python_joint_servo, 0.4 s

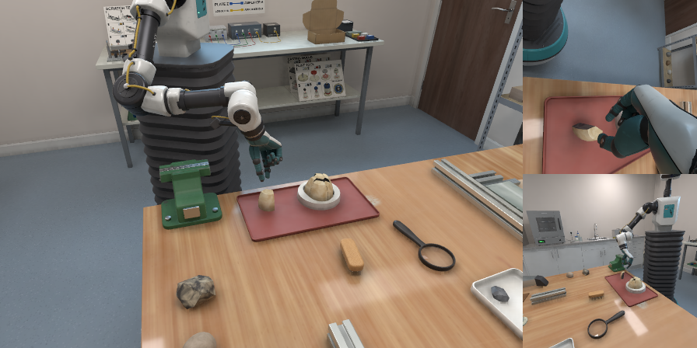R joints -4 45 104 59 -76 -76, 382 -410 103, 20 -34 -92, 20 93 -30, 12, tips 15 28 125, 15 66 126, 6 44 74, -10 40 66, -22 39 59. Torso joints 430. Base. Camera 587 -1259 660, -21 82 -54, 97 23 -2
arm.servo_j([-0.075, 0.777, 1.821, 1.023, -1.335, -1.329])
arm.gripper.move(0.012)
arm.move_thumb(0.015, 0.028, 0.125)
arm.move_index(0.015, 0.066, 0.126)
arm.move_middle(0.006, 0.044, 0.074)
arm.move_ring(-0.010, 0.040, 0.066)
arm.move_little(-0.022, 0.039, 0.059)
torso.move(0.430)
base.move(0.000, 0.000, 0.000)

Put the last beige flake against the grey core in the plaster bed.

arm.servo_j([-0.060, 0.756, 1.788, 1.011, -1.337, -1.354])
arm.gripper.move(0.021)
arm.move_thumb(0.015, 0.021, 0.125)
arm.move_index(0.015, 0.072, 0.126)
arm.move_little(-0.021, 0.039, 0.059)
